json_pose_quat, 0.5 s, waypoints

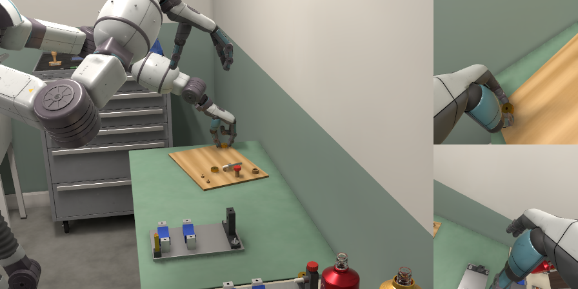R 700 -123 523, 0 0 -100, 100 0 0, 119, tips 21 -14 152, 30 130 154, 6 130 155. L 792 535 30, 0 1 -100, -99 -16 0, 10, tips 22 -35 153, 24 -78 155, 9 -54 85. Camera 699 -1644 892, 3 93 -37, 100 -3 -2
{"right": {"position": [0.700, -0.123, 0.523], "rotation": [0.002, -0.708, -0.707, 0.000], "gripper": 0.119, "thumb": [0.021, -0.014, 0.152], "index": [0.030, 0.130, 0.154], "middle": [0.006, 0.130, 0.155]}, "left": {"position": [0.792, 0.535, 0.030], "rotation": [0.004, -0.760, 0.650, 0.005], "gripper": 0.010, "thumb": [0.022, -0.035, 0.153], "index": [0.024, -0.078, 0.155], "middle": [0.009, -0.054, 0.085]}}

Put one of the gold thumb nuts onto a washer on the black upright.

{"right": {"position": [0.700, -0.122, 0.523], "rotation": [0.000, -0.707, -0.707, 0.000]}, "left": {"position": [0.792, 0.529, 0.059], "rotation": [0.005, -0.757, 0.653, 0.010], "gripper": 0.000, "thumb": [0.022, -0.044, 0.151], "index": [0.025, -0.069, 0.153], "middle": [0.009, -0.055, 0.079]}}
